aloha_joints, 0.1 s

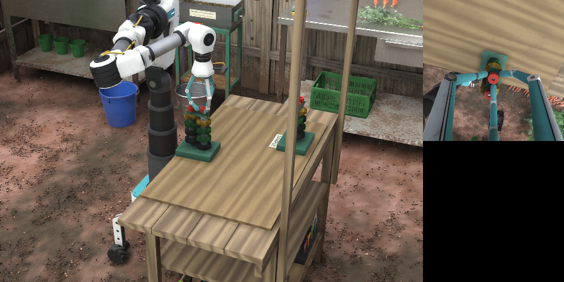R joints 72 82 -57 144 100 -101 167, 356 -324 215, 0 0 -100, -25 -97 0, 32, tips 0 -23 199, 19 11 199, -19 11 199. Torso joints 418. Base. Camera 1195 -2225 1290, -34 79 -51, 92 39 0
[1.257, 1.431, -1.001, 2.515, 1.741, -1.760, 2.914, 0.18, 0.000, -0.023, 0.199, 0.019, 0.011, 0.199, -0.019, 0.011, 0.199, 0.418, 0.000, 0.000, 0.000]

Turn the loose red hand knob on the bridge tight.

[1.252, 1.429, -0.986, 2.511, 1.748, -1.766, 2.598, 0.19, 0.000, -0.023, 0.199, 0.019, 0.011, 0.199, -0.020, 0.012, 0.199, 0.418, 0.000, 0.000, 0.000]
